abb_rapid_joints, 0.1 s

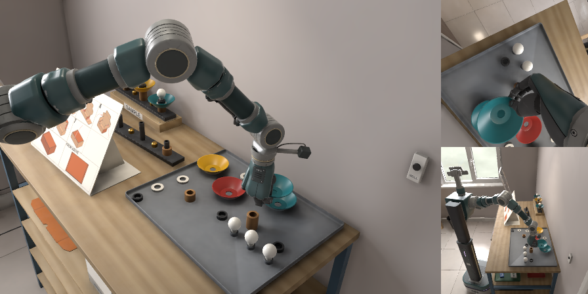R joints 36 123 -117 74 -17 43 -39, -53 -738 103, 37 -49 -79, -47 63 -61, 0, tips 15 43 123, 24 53 125, 6 53 125, -10 42 56, -22 42 51. Torso joints 788. Base. Camera -776 -207 787, 76 -39 -52, -44 -90 3
MoveAbsJ [36.2,123.2,-117.3,74.4,-17.1,43.3,-39.3], vmax, fine, tool0;
g_MoveTo 0.0;
Set_thumb [15.2,43.2,123.1];
Set_index [23.6,53.0,124.8];
Set_middle [5.8,52.8,124.6];
Set_ring [-10.3,41.9,56.3];
Set_little [-21.8,41.7,51.2];
Set_torso [788.4];
Set_base [0.0,0.0,0.0];

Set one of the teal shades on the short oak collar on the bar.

MoveAbsJ [36.6,123.2,-117.7,74.1,-17.0,43.4,-39.6], vmax, fine, tool0;
Set_thumb [24.8,93.6,81.9];
Set_index [16.5,24.5,106.9];
Set_middle [3.8,26.3,104.7];
Set_ring [-10.1,41.8,56.8];
Set_little [-21.2,41.3,51.9];
Set_base [51.1,14.6,0.0];
